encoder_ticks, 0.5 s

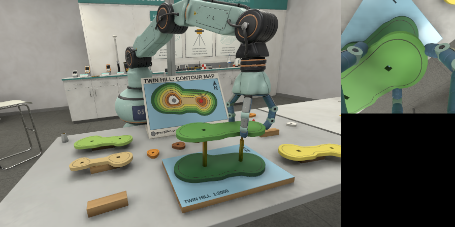R joints -18 62 46 -2 69 6, 653 218 949, 1 0 -100, 98 22 0, 91, tips 0 -56 146, 44 24 147, -48 26 147. Torso joints 322. Base. Camera 1027 -108 1128, -93 25 -28, 28 96 -5
1838,2752,2568,2031,2828,2120,91,0,-56,146,44,24,147,-48,26,147,322,0,0,2048

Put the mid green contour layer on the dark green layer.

1836,2777,2562,2028,2809,2123,76,0,-20,139,7,-1,133,-7,-6,130,322,0,0,2048
